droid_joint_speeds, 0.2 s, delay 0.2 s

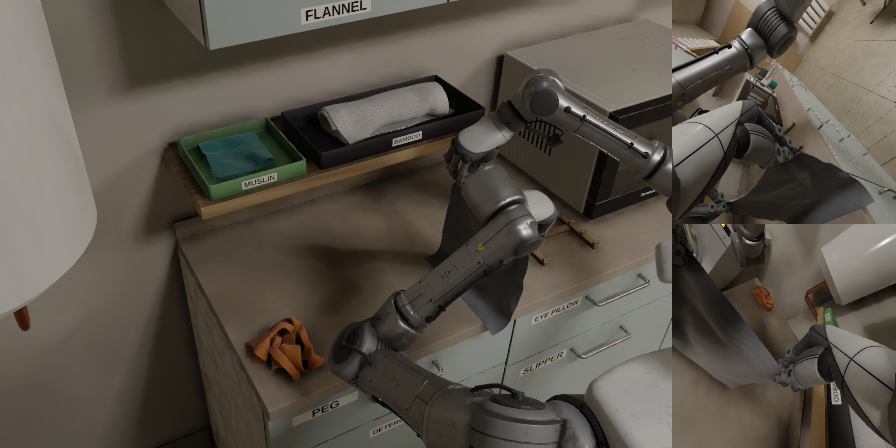R joints 83 30 -46 74 95 -73 -54, 759 29 220, 36 11 -93, -24 97 3, 0, tips 19 52 134, 27 59 137, 7 51 136, -12 51 132. L joints 55 24 -27 132 56 -97 5, 548 -12 206, 33 -8 -94, -24 96 -17, 0, tips 18 -48 135, 27 -54 136, 5 -54 136, -11 -52 132. Torso joints 663. Base. Camera -330 543 996, 78 -18 -61, -23 -97 -1

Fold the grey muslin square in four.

[-0.08, 0.06, 0.00, 0.01, 0.00, -0.01, -0.10, 1.00, 0.000, 0.000, 0.000, 0.000, 0.000, 0.000, 0.000, 0.000, 0.000, 0.000, 0.000, 0.000, 0.00, -0.12, -0.16, -0.15, -0.16, 0.09, -0.02, 0.99, 0.000, 0.000, 0.000, 0.000, 0.000, 0.000, 0.000, 0.000, 0.000, 0.000, 0.000, 0.000, -0.003, 0.000, 0.000, 0.00]
